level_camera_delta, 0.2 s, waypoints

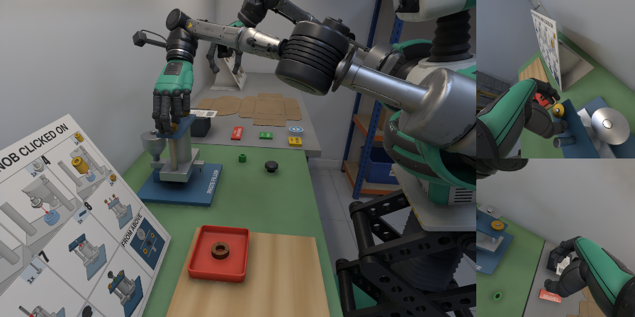R -35 151 868, -1 100 0, -96 -1 27, 42, tips 15 18 124, 24 76 126, 6 75 125, -10 40 66, -21 39 60. L -149 229 611, 0 100 1, 12 -1 99, 43, tips 15 -18 125, 24 -76 125, 6 -76 125, -10 -40 66, -22 -39 59. Base. Camera 422, 1 46 89, 100 -2 0

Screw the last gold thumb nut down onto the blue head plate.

R500501500t500500500i500500500m500500500r500500500l500500500 L500501501500501500486t500490500i500509500m500509500r500500499l500500500 B500500500
